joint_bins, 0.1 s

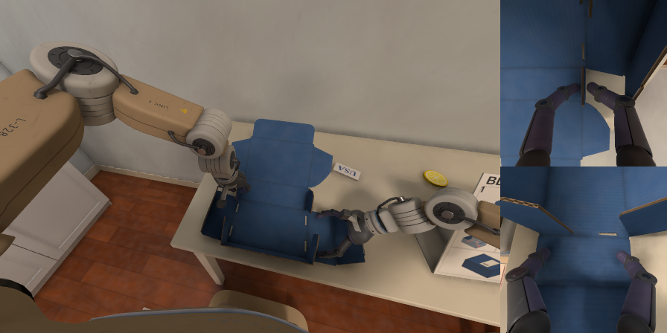R joints 64 44 -89 92 -46 9 131, 390 -148 797, -1 62 -78, 100 2 0, 106, tips 0 -62 146, 0 61 146. L joints 100 14 -119 103 -59 -17 88, 453 140 859, 32 -4 -95, -2 100 -5, 10, tips 0 13 146, 0 -13 147. Torso joints 503. Base. Camera 119 17 1372, 65 15 -75, 22 -98 0

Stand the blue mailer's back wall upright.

128 128 128 128 128 128 128 215 128 128 128 128 128 128 128 128 128 128 128 128 128 1 128 127 128 128 129 128 128 128 128 128
